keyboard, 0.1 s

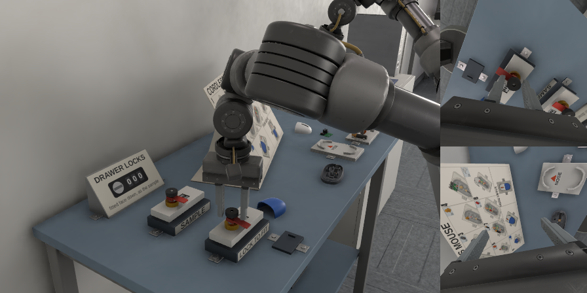R 246 296 1163, -36 92 13, 89 38 -24, 110. L 23 456 724, 0 100 0, -97 0 24, 36. Camera 538, 0 40 92, 100 0 0

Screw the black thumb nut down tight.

L> q12
